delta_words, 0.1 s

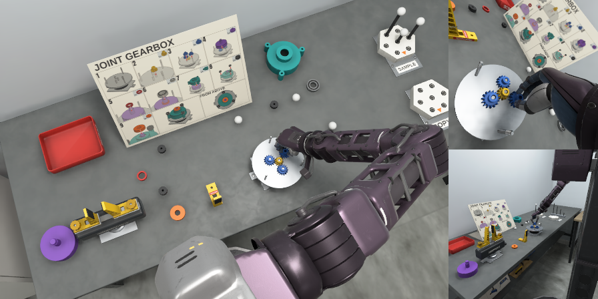R 172 1118 374, 3 100 -1, -78 3 63, 8, tips 12 28 104, 20 50 105, 5 49 105, -9 36 47, -18 35 43. Base. Camera 1207, 0 95 32, 100 0 0

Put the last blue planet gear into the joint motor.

R down 1 close 8t501510497i499495498m500495497r500500500l500500500
